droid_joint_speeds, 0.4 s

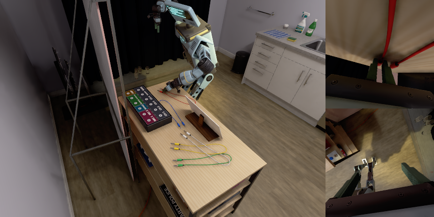R joints 15 124 34 122 -49 90 -136, 338 -319 368, 0 0 -100, 0 -100 0, 110. L joints -43 106 19 120 137 -1 111, 411 304 16, 46 -56 -69, 78 63 0, 13. Torso joints 445. Base. Camera 783 1744 1086, -18 -73 -66, -97 24 0

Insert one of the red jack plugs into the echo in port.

[0.00, 0.00, 0.00, 0.00, 0.00, 0.00, 0.00, 0.00, 0.36, 0.10, -0.26, 0.00, 0.03, -0.16, 0.05, 1.00, 0.000, 0.000, 0.000, 0.000]
